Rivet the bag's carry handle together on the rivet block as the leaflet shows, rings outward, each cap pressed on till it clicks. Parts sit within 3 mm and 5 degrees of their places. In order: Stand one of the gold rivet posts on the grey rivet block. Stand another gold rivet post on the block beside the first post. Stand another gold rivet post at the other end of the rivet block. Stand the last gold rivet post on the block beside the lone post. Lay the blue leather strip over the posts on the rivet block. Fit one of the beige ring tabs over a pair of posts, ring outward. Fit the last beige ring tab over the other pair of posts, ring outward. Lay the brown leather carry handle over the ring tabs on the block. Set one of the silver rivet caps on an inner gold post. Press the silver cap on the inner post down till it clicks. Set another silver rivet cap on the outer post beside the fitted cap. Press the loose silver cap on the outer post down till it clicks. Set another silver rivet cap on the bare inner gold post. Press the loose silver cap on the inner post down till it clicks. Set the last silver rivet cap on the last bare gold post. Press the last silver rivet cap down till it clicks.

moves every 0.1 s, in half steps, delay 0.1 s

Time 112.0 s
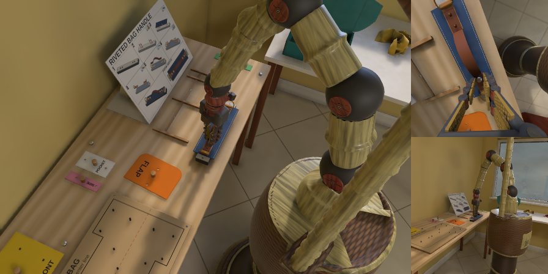C555 R524778444500600500572500430020e554614413

hold
hold
hold
hold
hold
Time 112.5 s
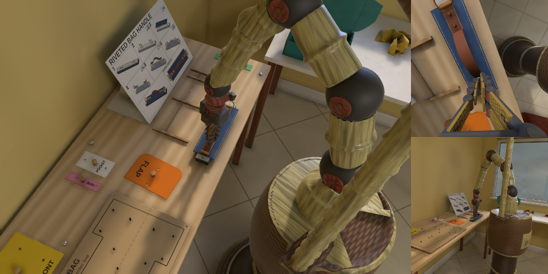C555 R524778444500600500572500430005e554614413

hold
R503500499
R503506499
R503508499
R502508501
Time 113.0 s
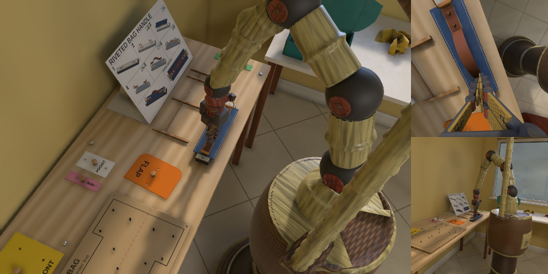C555 R524780444500600500572499430000e554615413

R502506501
R503510499
R504514498
R504518498
R503520499
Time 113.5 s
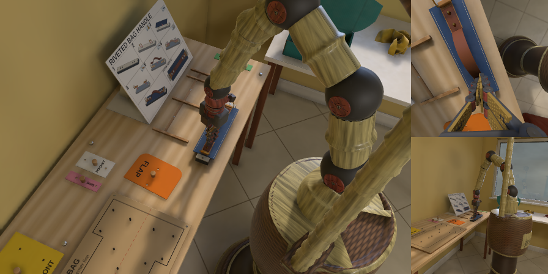C555 R524780444500600500572500430000e553616414

R503524499
R503528499
R503530499
R503532499
hold
